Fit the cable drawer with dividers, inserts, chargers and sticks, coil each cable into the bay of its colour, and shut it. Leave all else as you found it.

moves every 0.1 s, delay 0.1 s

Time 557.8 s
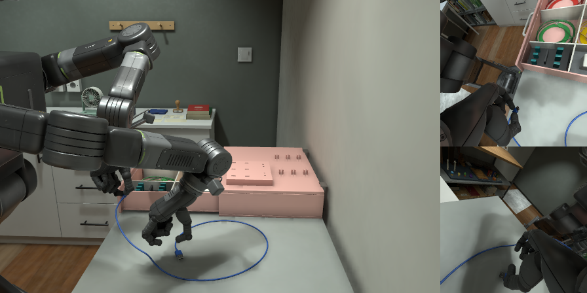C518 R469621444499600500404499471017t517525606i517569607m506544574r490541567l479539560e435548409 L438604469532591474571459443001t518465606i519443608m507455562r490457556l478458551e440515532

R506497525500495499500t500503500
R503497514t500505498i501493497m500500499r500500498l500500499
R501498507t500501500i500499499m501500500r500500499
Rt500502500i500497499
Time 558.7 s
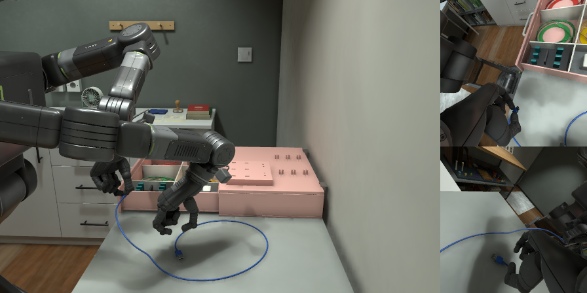C518 R471620452500600500406500466011t517528606i518566608m506543574r490540566l479539559e437549420 L438604469532591474571459443001t518465606i519443608m507455562r490457556l478458551e440515531

R501518495499496501500
R501523495499496501500
R501524496500497501500
R500521497500498500500
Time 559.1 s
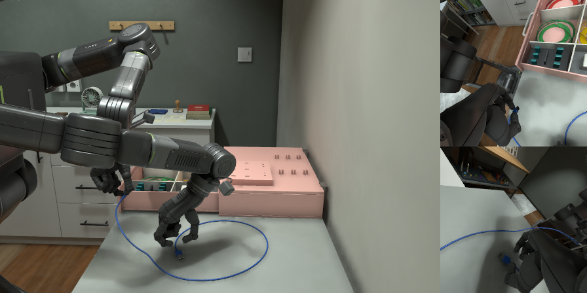C518 R472628450498600499408498461011t517528606i518566608m506543574r490540566l479539559e437552423 L438604469532591474571459443001t518465606i519443608m507455562r490457556l478458551e440515531

R499515499
R499509500 Lt501491495
R499504500
hold
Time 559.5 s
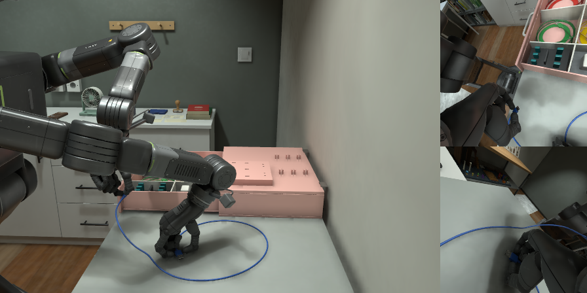C518 R472633450498600499408498460011t517528606i518566608m506543574r490540566l479539559e436557425 L438604469532591474571459443001t518465606i519443608m507455562r490457556l478458551e440515531

hold
Rt501503500i500498500
Rt500505500i500495500
hold
Ri500496501
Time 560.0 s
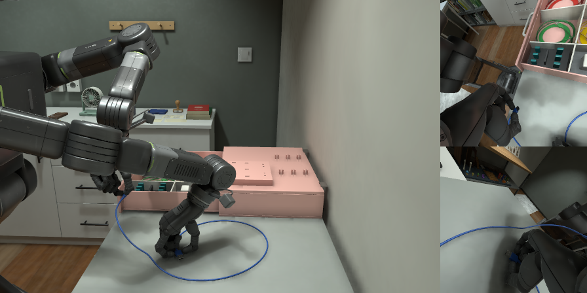C518 R472634450498600499408498460007t517531606i518563607m506543574r490540566l479539559e436557425 L438604469532591474571459443001t518465607i519443608m507455562r490457556l478458551e440515531

Ri500496501
Rt500497500i500500501
Rt501504497i501494497m500500498r500500498l500500499
Rt502512494i502489493m500500497r500500497l500500497
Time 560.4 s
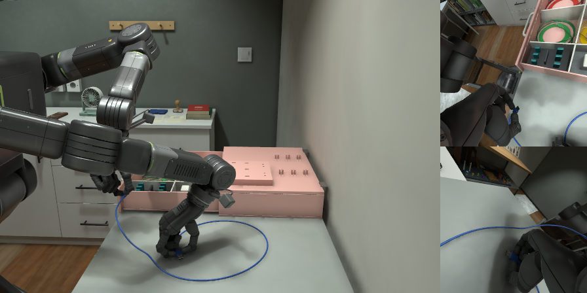C518 R472633450498600499408498460005t517532606i518561608m506543574r490540566l479539559e436557425 L438604469532591474571459443001t518465607i519443608m507455562r490457556l478458551e440515531

R500500501t502516492i503485491m500500497
Rm500500497r500500497l501500497
Rt502517491i503483491m500500497r500500497
Rm500500497l500501498
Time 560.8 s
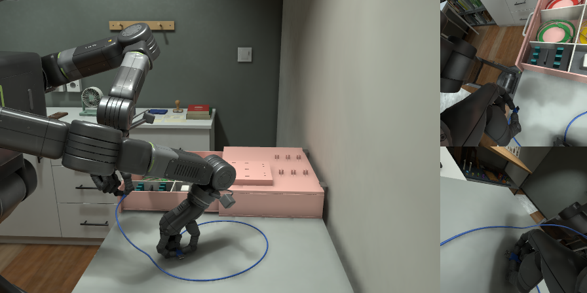C518 R472634450498600499408498460003t518533605i520560607m506543571r491540563l479539556e436557426 L438604469532591474571459443001t518465607i519443608m507455562r490457556l478458551e440515531

Rm500500497r499500497l500500498
hold
R499496500m500500497r500501497l500501498
R499489500
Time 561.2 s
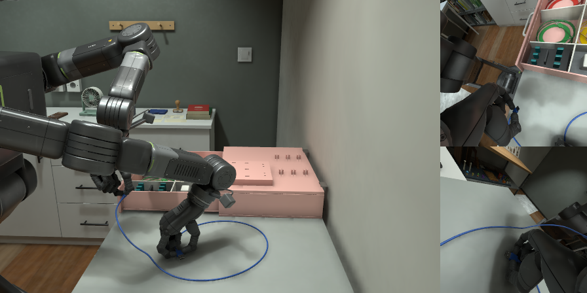C518 R472633450498600499408498460003t518533606i520560607m506543567r490540559l479540553e436557425 L438604469532591474571459443001t518465607i519443608m507455562r490457556l478458551e440515531

R499477498500498499500 L501499502
R500465495501494497500i502483489m500501498r500501498l500501499e503472480 L504498505500499500500
R500457489503489494500 L510496511500497500500
R501454482506482491500 L516495516500496500500
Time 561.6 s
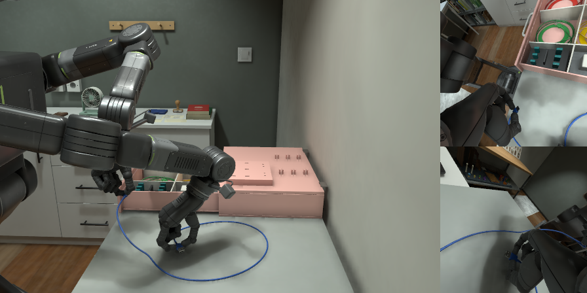C518 R473624448501600500411501455003t518533606i520560608m506544564r490542557l478542552e437547417 L439604470532591474572459443001t518465607i519443608m507455562r490457556l478458551e440515534

R502456477508477490500t502517490m500501499r499501499 L521493520500495499500
R504456476509474489500 L524490523500494499500
R507456480509472491500 L525481524500493499500
R513455485509471492500 L524471524500493500500
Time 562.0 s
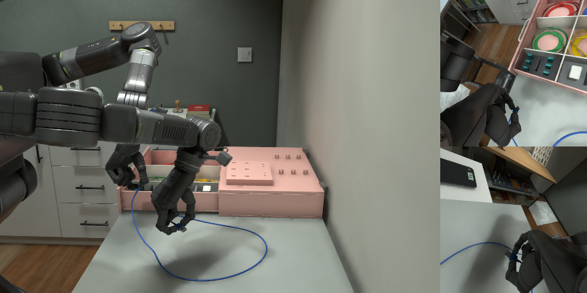C518 R474609441512599511427517434004t518533606i520560608m506545563r490542556l478542551e434536403 L447601477534591476575459448001t518465607i519443608m507455562r490457556l478458551e440514540

R518454490509471494500 L524462524500493500500
R522453494508472495500 L523456525500493500500e490480523
R524452497508471497500 L523452525500493499500e488478521
R525452498508471497500 L522450524500494499500e488480519
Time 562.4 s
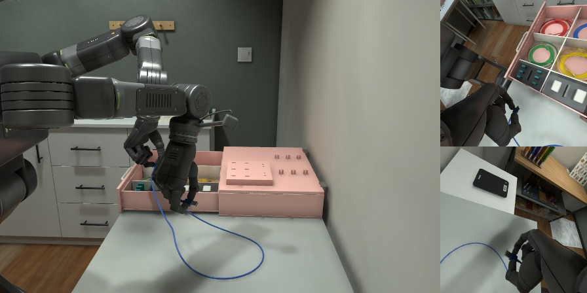C518 R482589437513594531464533413004t518533606i520560608m506545562r490542556l478542551e428524392 L458586487536591480580458457001t518465607i519443608m507455562r490457556l478458551e436505552

R521452500508474498500 L519450522500495500500e489483516
R516451504508478497500 L516448519499495500500e489483513
R508450511507483497500 L512448515498497501500e489484510
R500451518506490496500 L506448510497499501500e489485507
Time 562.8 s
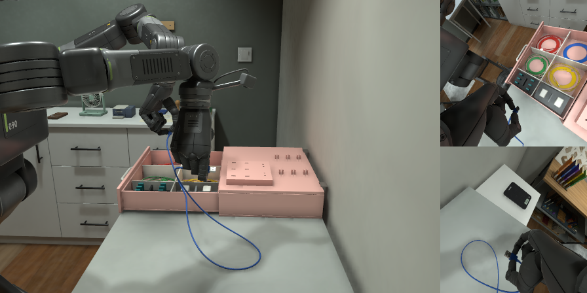C518 R489572437504591542493542410004t518533606i520560608m506545562r490542556l478542551e427519392 L465568495538591482582458462001t518465607i519443608m507455562r490457556l478458551e433500557

R494449523505496496500 L502447507496501501500e489484504
R491449526505499495500 L500447505496501501500
R490449527505499495500 L500447504495501502500
R490450527505499496500 L500447504495501502500
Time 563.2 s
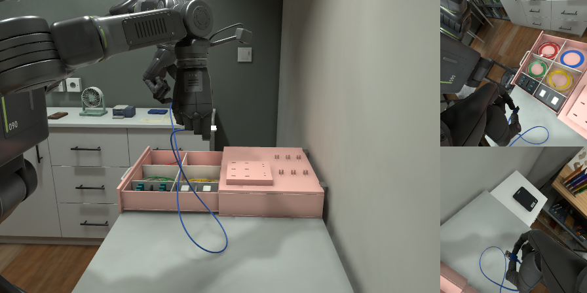C518 R489552445505587549503549413004t518533606i520560608m506545562r490542556l478542551e425511395 L467548498536590477583458464001t518465607i519443608m507455562r490457556l478458551e428494560

R491451526505500496500 L500448504496502502500
R491453525505500496500e494476515 L500450504496502501500
R492461521505500497500e492476513 L499459503497501501500
R494470515504500498500e492479511 L499469502498501501500
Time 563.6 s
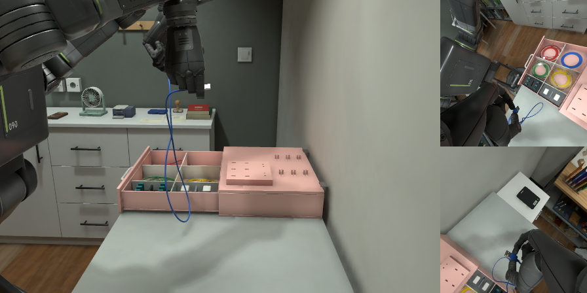C518 R486533456509583555507554416004t518533606i520560608m506545562r490542556l478542551e424502400 L467527499533590471584458465001t518465607i519443608m507455562r490457556l478458551e425489558

R496482509502500498500 L499481501
R498492504501500499500 L500492501499500500500
R499498501
hold
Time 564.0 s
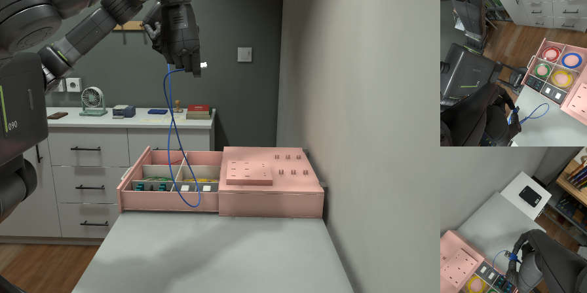C518 R484525460511581558509557418004t518533606i520560608m506545562r490542556l478542551e422496403 L467519500532590468584458465001t518465607i519443608m507455562r490457556l478458551e424487556

hold
L498499500
hold
L498499499
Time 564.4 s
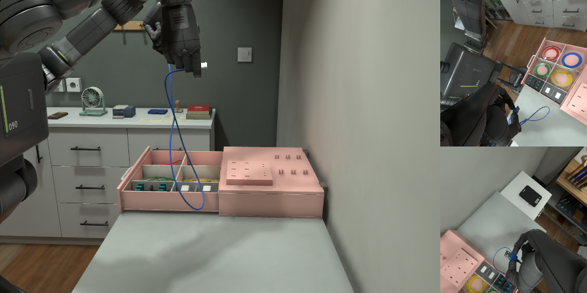C518 R484525460511581558508557419004t518533606i520560608m506545562r490542556l478542551e422496403 L468519500532589468584458466001t518465607i519443608m507455562r490457556l478458551e424487557

R499499499
hold
hold
R498499500
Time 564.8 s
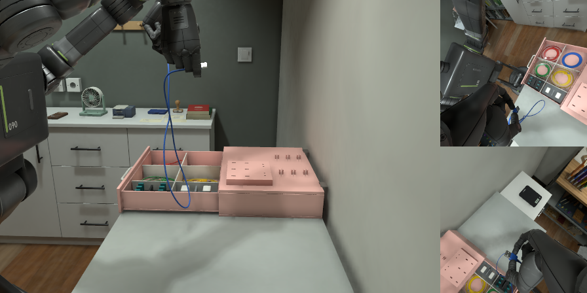C518 R484525460511581558508557419004t518533606i520560608m506545562r490542556l478542551e422496403 L467519499532589468584458466001t518465607i519443608m507455562r490457556l478458551e424487556

hold
hold
hold
hold
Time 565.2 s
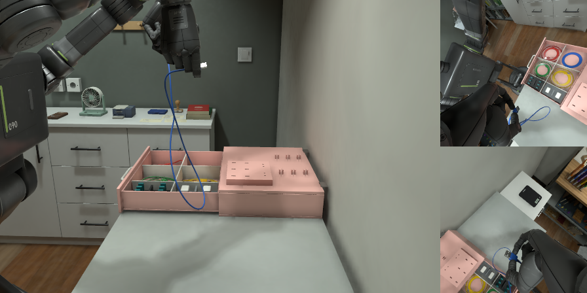C518 R484525460511581558508557419004t518533606i520560608m506545562r490542556l478542551e422496403 L467519499532589468584458466001t518465607i519443608m507455562r490457556l478458551e424487556

hold
B500504500
B500512499
B501521498
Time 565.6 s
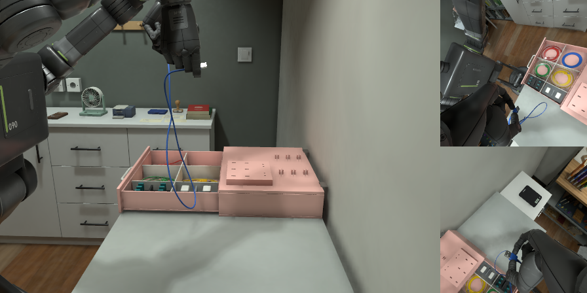C518 R484525460511580558508558419004t518533606i520560608m506545562r490542556l478542551e422496405 L467519499532589469584458465001t518465607i519443608m507455562r490457556l478458551e424487558

B501530497
Lt502490495 B501538497
B501545497
B501550496
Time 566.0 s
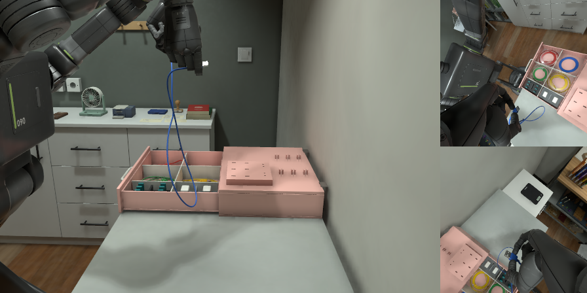C518 R485525471512580558508558419004t518533606i520560608m506545562r490542556l478542551e422496415 L468519510532589468584458465001t518465607i519443607m507455562r490457556l478458551e425487569

B502556495
B502559495
B502563495
B502565494
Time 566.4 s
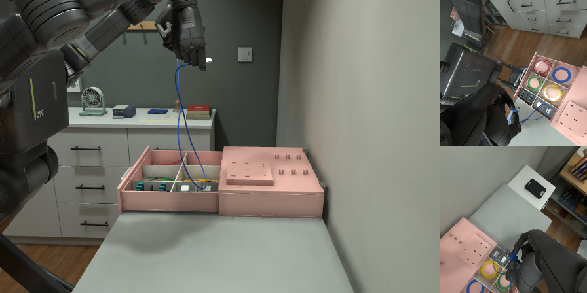C518 R486525492513580558507558419004t518533606i520560608m506545562r490542556l478542551e423496437 L470519532531589468583458464001t518465607i519444607m507455562r490457556l478458551e428487590

Lt501489494i502508496 B502567494
B502568495
B502565495
B502562495
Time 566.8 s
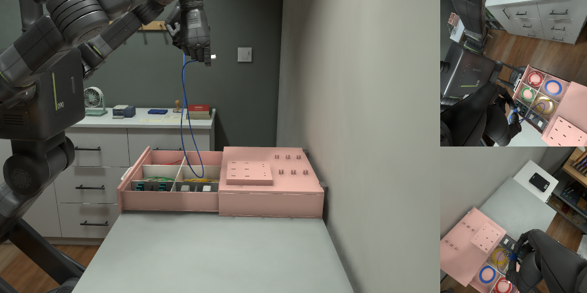C518 R489525522514581558505557418004t518533606i520560608m506545562r490542556l478542551e425496471 L474519562531589467583458462001t518465607i520444607m507455562r490457556l478458551e433487624

B502558495
B501555495
B501549496
B501542497
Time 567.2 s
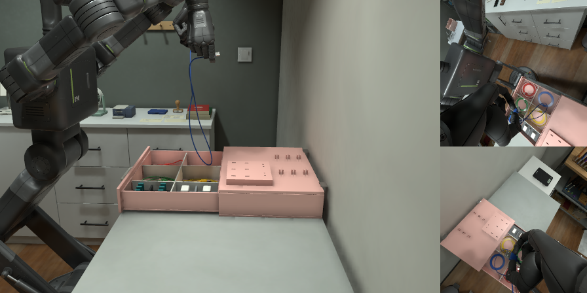C518 R492525545514581557504557418004t518533606i520560608m506545562r490542556l478542551e426496493 L477519585530589466582458461001t518465607i520444607m507455562r490457556l478458551e437487646

B501535497
B501527497
B501518498
B500509500
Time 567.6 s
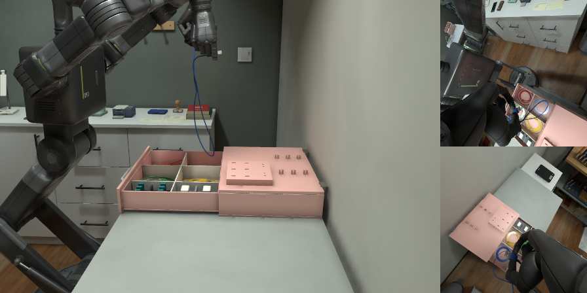C518 R493525557515581557503557418004t518533606i520560608m506545562r490542556l478542551e427496503 L479519597530589466582458461001t518465607i520444607m507455562r490457556l478458551e439487656

hold
Rt503517490r500501500
hold
hold
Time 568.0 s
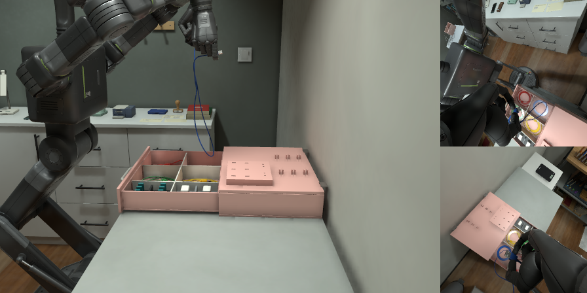C518 R493525558515581557503557418004t518533606i520560608m506545562r490543556l478542551e427496505 L479519598530589466582458460001t518465607i520444607m507455562r490457556l478458551e439487658

hold
hold
hold
hold
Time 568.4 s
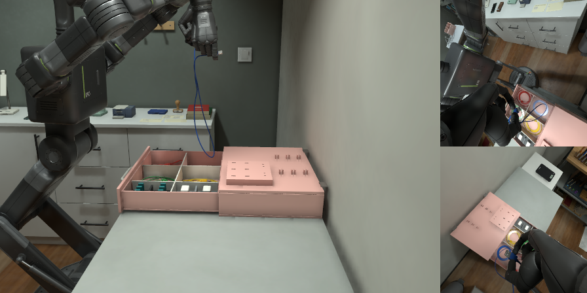C518 R493525559515581557503557418004t519533606i520559608m506545562r490543556l478542551e427496505 L479519599530589466582458461001t518465607i520444607m507455562r490457556l478458551e439487658

Lt502489493
hold
hold
hold
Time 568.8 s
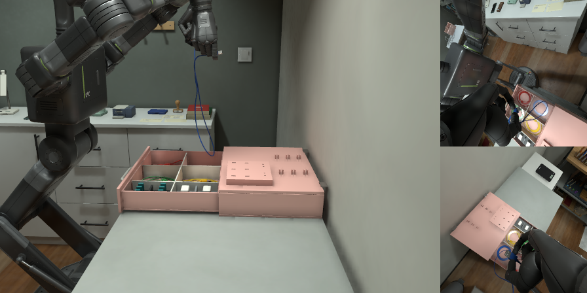C518 R493525558515581557503557418004t519533606i520559608m506545562r490543556l478542551e427496505 L479519599530589466582458460001t519465607i520444608m507455562r490457556l478458551e439487658

hold
hold
hold
hold
